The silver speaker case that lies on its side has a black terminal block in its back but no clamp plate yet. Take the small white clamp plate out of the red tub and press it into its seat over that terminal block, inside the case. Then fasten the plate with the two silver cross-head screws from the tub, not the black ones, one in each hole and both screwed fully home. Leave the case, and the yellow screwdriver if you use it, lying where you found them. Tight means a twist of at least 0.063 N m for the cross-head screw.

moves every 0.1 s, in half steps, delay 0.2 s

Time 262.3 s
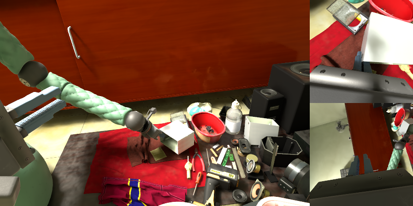C532 R456539321546500589500600500014e315583289 L494673443554577535554501416003e355576453

L505510509501514498500
L503510508498510499500
L503510503
L500510500
L501510498
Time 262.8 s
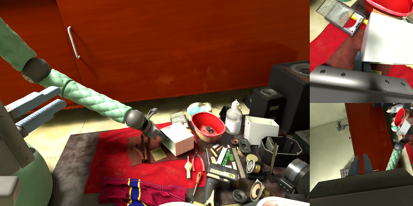C532 R456539321546501589500600499014e315583289 L495677446558577527542500409003e356574459

L500508500
L500504500
L498500499501500498500
hold
L500498500
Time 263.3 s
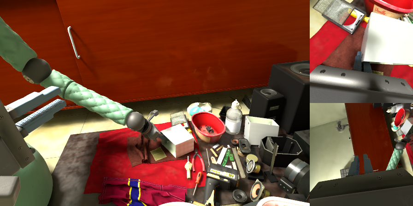C532 R456539321546501589500600500014e315583289 L495679446558577527542500409003e358574457

hold
L500496500
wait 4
L500498500
hold
hold
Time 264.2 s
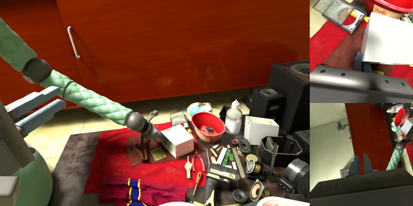C532 R456539321546501589500600500014e315583289 L495680446558577527542500409003e358574457

hold
L500498500500500500523
hold
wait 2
L494492498
L489482495
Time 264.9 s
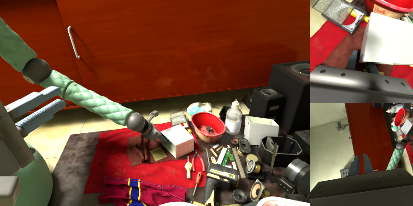C532 R456539321546501589500600500014e315583289 L495680446558577527542500409026e358574457

L480468491
L471456487e463502525
L466450483500500500503
L467444479
L475440476500500500512
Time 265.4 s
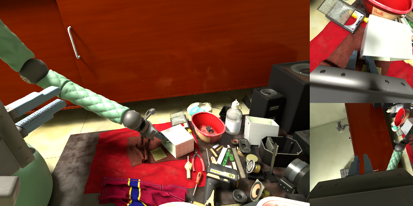C532 R456539321546500589500600500014e315583289 L491674444558577527542500409026e352575461

L485432470
L492430468
L495436472e492500509
L496450479
L497468486
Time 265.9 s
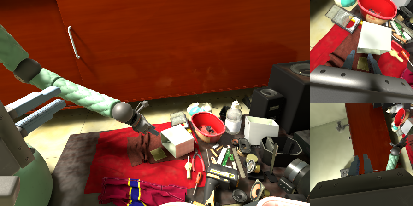C532 R456539321546500589500600500014e315583289 L485658437558577527542500409038e342576465

L499482493500500500503
L499490497
hold
hold
hold
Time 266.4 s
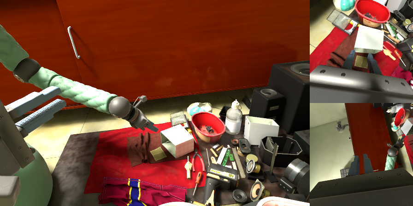C532 R456539321546500589500600500014e315583289 L485651433558577527542500409040e341576466

hold
hold
hold
hold
hold
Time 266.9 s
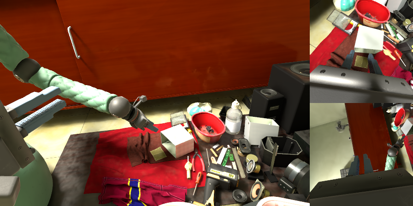C532 R456539321546501589500600500014e315583289 L485651433558577527542500409041e341576466

hold
hold
hold
hold
hold
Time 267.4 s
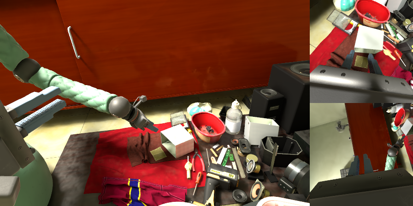C532 R456539321546501589500600500014e315583289 L485651433558577527542500409041e341576466

done
